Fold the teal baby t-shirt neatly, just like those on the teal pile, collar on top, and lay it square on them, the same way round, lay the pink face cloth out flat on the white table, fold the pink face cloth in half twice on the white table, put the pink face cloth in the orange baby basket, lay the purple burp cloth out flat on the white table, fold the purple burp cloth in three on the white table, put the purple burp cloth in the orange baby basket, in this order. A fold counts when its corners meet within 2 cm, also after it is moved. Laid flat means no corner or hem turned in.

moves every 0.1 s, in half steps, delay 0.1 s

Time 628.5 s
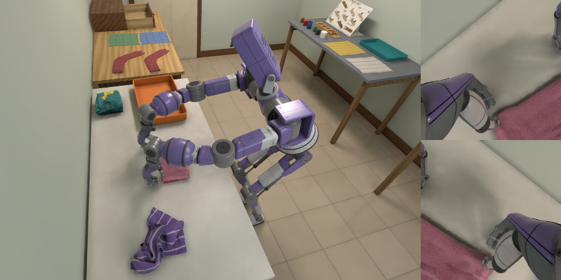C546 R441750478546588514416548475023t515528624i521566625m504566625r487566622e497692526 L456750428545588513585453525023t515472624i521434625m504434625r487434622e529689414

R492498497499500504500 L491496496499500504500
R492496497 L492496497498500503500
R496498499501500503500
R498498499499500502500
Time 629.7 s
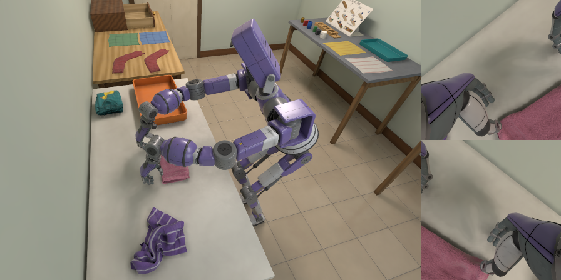C546 R439746477537592512412539472045t515517624i521577625m504577625r488576622e496691530 L454746427537592511589461525044t515482624i521423626m504424625r487424622e530688410

R505470503491490521500 L506470499496510521500
R505476503492488519500r500501500 L507478500496512521500
R506484506492488519500 L507484500496514521500
R507488507492488519500 L510490499497514519500
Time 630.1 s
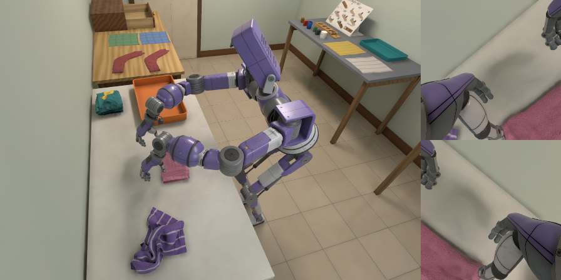C546 R439740478523597509410525465059t515510624i521583625m504584625r488584621e495691542 L454739426524597505595476519059t515490624i521416625m504416625r487416622e536685401

R509490508491486518500 L513490499497514519500
R512490508490484515500 L516490498500514519500
R515492510492484516500 L517490499500516519500
R518492512492484516500 L522492500500518519500
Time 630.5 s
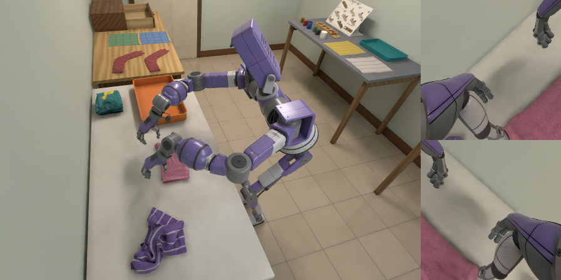C546 R440737479509599505412510454059t515510624i521584625m504584625r487584622e497692552 L456737426509600501599491509059t515490624i521416625m504416625r487416622e543686393

R520492513489482517500 L523494501500518519500
R522494514489482514500 L526494500500518519500
R522494514489482514500 L528494501501520517500
R525496516490480512500 L532496502501520517500e548500467
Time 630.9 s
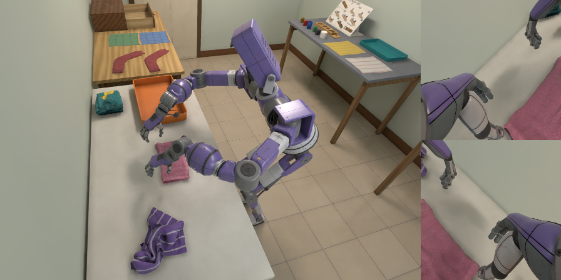C546 R444736481497600498417496444059t515510624i521584625m504584625r487584622e500695563 L460736426496600500600504497059t515490624i521416625m504416625r487416622e551687386

R528496516490478512500 L533496500504520517500
R529496519490476512500 L536496500504522517500
R530496520488476511500 L538498501503524514500
R532496521489476510500 L539498502505524515500
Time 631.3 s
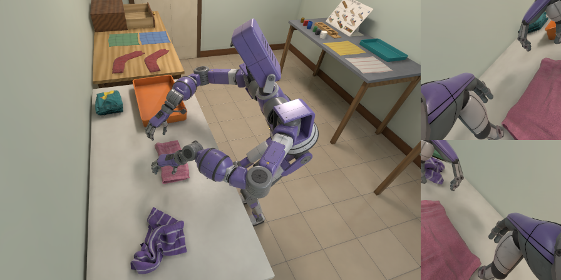C546 R449735484488599490428484432059t515510624i521584625m504584625r487584622e505696573 L466735426483599503597517482059t515490624i521416625m504416625r487416622e561688379

R534498522489476510500 L542498501506524513500
R535500520488474507500e529490547 L542498501504526512500
R536502521490474505500e528486545 L544500502505526510500
R534500522490476505500 L542502501506524509500
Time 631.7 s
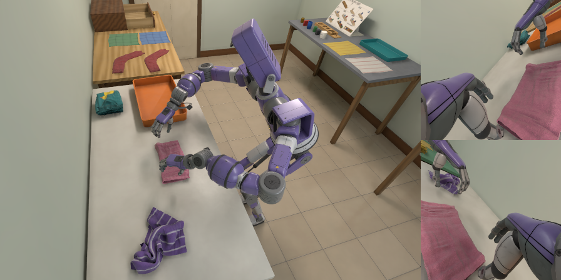C546 R456734488484596479443474422059t515510624i521584625m504584625r487584622e511696584 L475734427474596509590527465059t515490624i521416625m504416625r487416622e572688374

R530500520492478505500 L538502501505522508500
R523500515493482503500 L528502501503518507500
R515500510496488502500 L521500501502512504500
R508502505497494501500 L512500500502506501500
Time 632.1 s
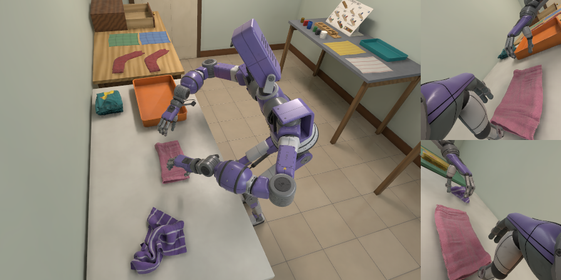C546 R462734492484594471457467416059t515510624i521584625m504584625r487584622e516693591 L482734428470594516581534453059t515490624i521416625m504416625r487416622e580687371

hold
hold
hold
B503502500
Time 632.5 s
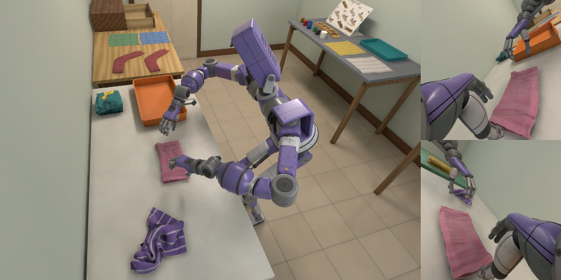C546 R463734492485594469459466415059t515510624i521584625m504584625r487584622e517693592 L484734428470594518580535451059t515490624i521416625m504416625r487416622e581687371

B513509501
B526518502
B537524503
B540526503
